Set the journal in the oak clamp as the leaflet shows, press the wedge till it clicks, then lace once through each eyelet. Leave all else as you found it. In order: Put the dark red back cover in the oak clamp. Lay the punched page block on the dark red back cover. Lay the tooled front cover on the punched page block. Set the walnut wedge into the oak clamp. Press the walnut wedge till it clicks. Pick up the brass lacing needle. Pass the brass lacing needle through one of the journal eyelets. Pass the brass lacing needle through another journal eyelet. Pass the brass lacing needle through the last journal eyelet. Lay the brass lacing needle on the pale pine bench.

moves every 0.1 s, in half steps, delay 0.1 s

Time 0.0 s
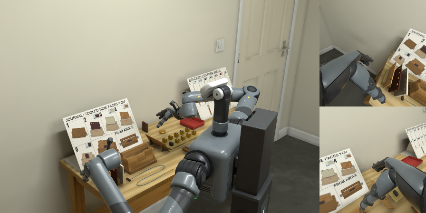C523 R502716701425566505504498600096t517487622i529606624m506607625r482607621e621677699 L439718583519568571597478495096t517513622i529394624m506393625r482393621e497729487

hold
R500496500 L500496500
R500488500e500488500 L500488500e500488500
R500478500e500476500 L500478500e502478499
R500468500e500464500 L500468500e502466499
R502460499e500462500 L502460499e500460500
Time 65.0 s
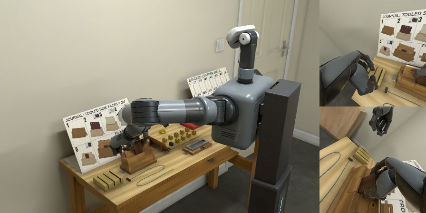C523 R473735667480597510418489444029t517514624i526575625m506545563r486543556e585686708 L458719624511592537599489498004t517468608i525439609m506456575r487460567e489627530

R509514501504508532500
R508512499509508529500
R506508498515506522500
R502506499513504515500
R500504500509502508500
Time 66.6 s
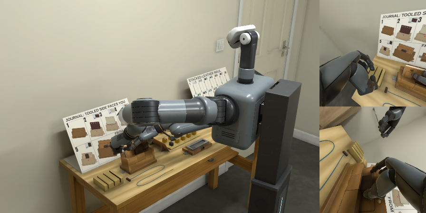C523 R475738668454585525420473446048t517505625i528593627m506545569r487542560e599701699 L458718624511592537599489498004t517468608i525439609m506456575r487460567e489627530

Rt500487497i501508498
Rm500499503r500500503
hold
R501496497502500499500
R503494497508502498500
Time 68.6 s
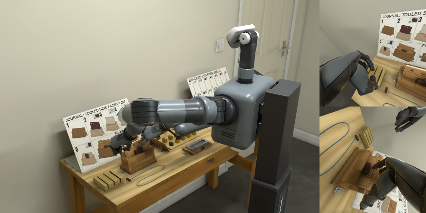C523 R487733674472575560412504453070t517487622i529603624m506544575r487540567e598699700 L458719624511592537599489498004t517468608i525439609m506456575r487460567e489626531

hold
hold
hold
R500502500
R498506501
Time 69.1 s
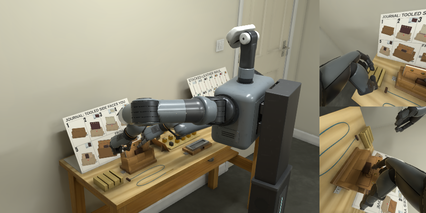C523 R487733674472575560412504453070t517487622i529603624m506544575r487540567e598699700 L458719624511592537599489498004t517468608i525439609m506456575r487460567e489626530

R499508503497500499500
R499508503
R498510501
R499510498
R501510497
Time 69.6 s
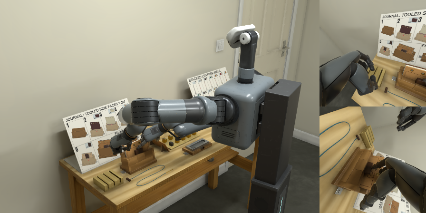C523 R486735674472576559412504453070t517487622i529603624m506544575r487540567e598699700 L458719625511592537599489498004t517468608i525439609m506456575r487460567e489626530

R504512499i500503499
R504514499
R504518499
R503522497i500502499
R503524497
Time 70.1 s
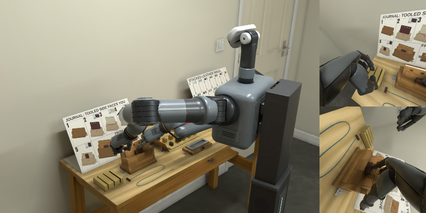C523 R486736674470575559411502453071t517487622i529605624m506544575r487540567e599700699 L459718625510592537599489498004t517468608i525439609m506456575r487460567e489626531

R503528497
R503530497
R505532496501498491500i501504498
hold
R503530497i501505498
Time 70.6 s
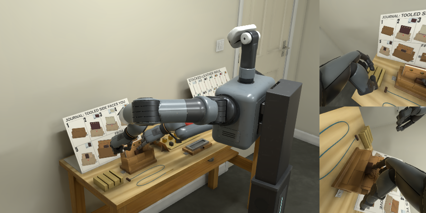C523 R486737674468575558411498454070t517487622i529603624m506544575r487540567e600701698 L459718625510592537599490498004t517468608i525439609m506456575r487460567e489626531

hold
Ri501506498
R505520496t500505502i500496500
R506504494t500511502i499490501
R504484492500496485500t500511501i499488501
R505462496490496488500t499510500i498484498
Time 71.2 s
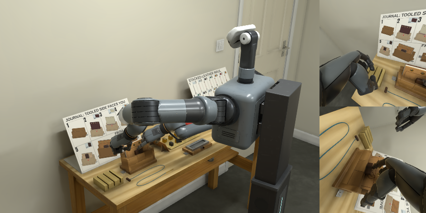C523 R487736673470576558411500454061t517495624i529601624m506544575r487540567e600701699 L458719625511592537599489498004t517468608i525439609m506456575r487460567e489626531

R504446505481496491500t500509496i499486492
R499450511472498492500t500512490i499487486 L503498503
R493460513470498491500t500513485i499489488 L509504508498502501500
R488466510468498493500t500511488i499489493 L522516510496508501500
R486468509468498493500t500510493i499490497 L541528516491516505500
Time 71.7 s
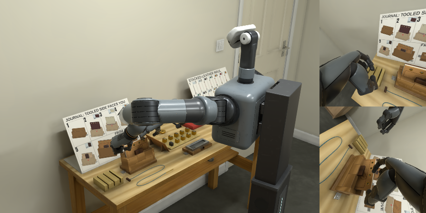C523 R487725674475589538413496452030t517514612i527577610m506544575r487540567e599696704 L460719625511593536599490497004t517468608i525439609m506456575r487460567e489627531

R482474508468496493500t500510498i499490499 L562536524488522508500
R475480506467498494500t500511500i499489500 L575542531487526511500
R468486504467498494500t500509500i500495500 L582548533483530512500
R461494502468498493500t500506500i500496500 L582550533482530510500
R456498501469498495500t500499499i500498499 L580550534484530509500
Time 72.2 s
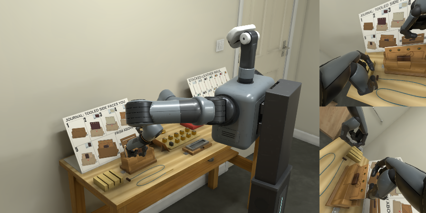C523 R480719675480597509413486452008t517528608i525563609m506544575r487540567e595692707 L478730632510597522597496474004t517468608i525439609m506456575r487460567e484632541

R454500500467498496500t500499498i499493497m500500498r500500498 L584552532485532511500
R456502499467498494500t500499500i500499500m500501500r500500499 L584550532483530512500e481540586
R454502500468498493500t500503500i500501501m500500501r500500501e455484491 L582550533484528509500
R454504502469498495500t500501500i500501501m500500501r500500501 L578552534486526509500
R456502501472498496500t501506498i500495498m500500498r500500498 L565556532490520507500
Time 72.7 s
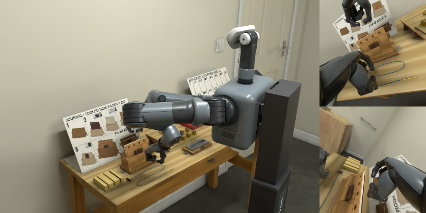C523 R467720674485597479413477456006t517529607i525560609m506544575r487540567e584689705 L500744640504600505586499448004t517468608i525439609m506456575r487460567e478643562

R464502499475498495500t500501500i500499500m500500499r500500499 L548562527493512504500
R474500498482498497500i500503501m500500501r500500501 L530554522
R483502499487500498500t499499501 L519540515
R491500499m500500501r500500501 L511524509
R497500499498500501500
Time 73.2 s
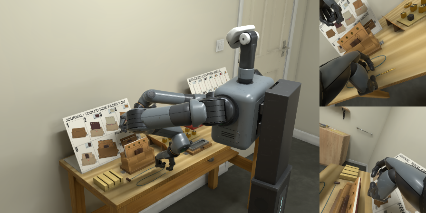C523 R460720674489592462413472460005t517531607i525561609m506544575r487540567e574685701 L510757645501600500582499442004t517468608i525439609m506456575r487460567e481656577

L502502499
hold
hold
hold
L502512508
L503524516499500503500
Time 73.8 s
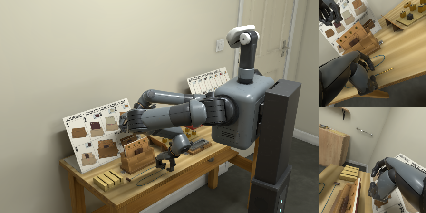C523 R459720673488591461413472460005t517531607i525561609m506544575r487540567e573685700 L510759646501600501582499442004t517468608i525439609m506456575r487460567e481658578

L505528515
L503524510
L503514503
hold
hold
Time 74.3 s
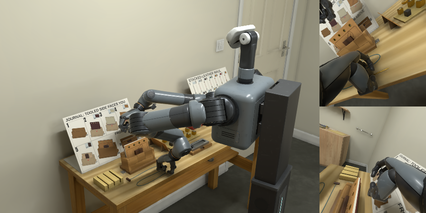C523 R459720674488591461413472460005t517531607i525561609m506544575r487540567e574685700 L511764649500600500582500442004t517468608i525439609m506456575r487460567e483662581

hold
L498502501
L498506501
L500508500
L502510499
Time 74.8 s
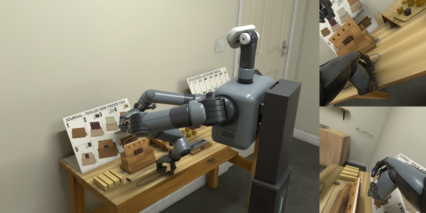C523 R459720674488591461413472460005t517531607i525561609m506544575r487540567e574685700 L511765649500600500582500442004t517468608i525439609m506456575r487460567e483663581

L500500500
hold
hold
hold
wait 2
Lt500498500i500502500
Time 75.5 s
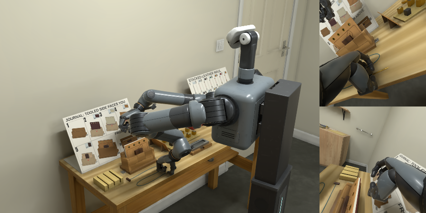C523 R459720673488591461413472460005t517531607i525561609m506544575r487540567e574685700 L511765649500600500582500442004t517468607i525439609m506456575r487460567e483663581

Lt500495500i500505500
L500502500
Li500505500
L502504499t500497500i500505500
Li500505500
Lt500497500i500504500
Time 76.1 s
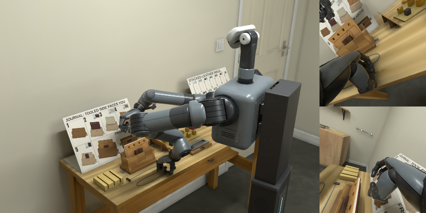C523 R459720673488591461413472460005t517531607i525561609m506544575r487540567e574685700 L511766649500600500582500442000t517463607i525446609m506456575r487460567e483663582

Lt500497500
Lt500501500i500501500
Lt501498499i500503498m500500498r500500498
Lm500500497r500500497
Lt501497499i500504498m500500497r500500497
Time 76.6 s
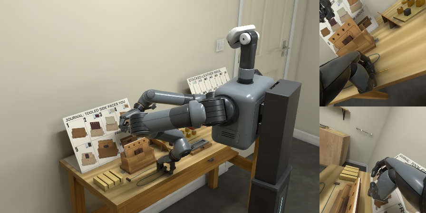C523 R460720673488591461413472460005t517531607i525561609m506544575r487540567e574685700 L511766649500600500582500442000t517462607i524448609m506456575r487460567e483663582

Lm500500497r500500497
Lm500500497r500500497
hold
L499502498t501496499m500500497r500500497
L499494498t501496498i500505497m500500497
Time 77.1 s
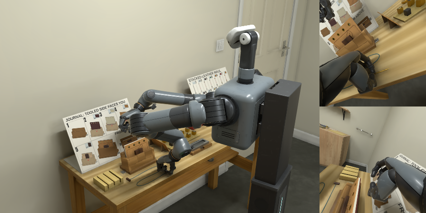C523 R459720673488591461413472460005t517531607i525561609m506544575r487540567e574685700 L511766649500600500582500442000t517462607i524448609m506456570r487460562e483663582

L499484498499498498500t501495498m500500497r500500497
L500472500498492494500m500500497r500499498
L500466500496484489500m500500497r500499498
L498462501497476484500
L494456502498470480500
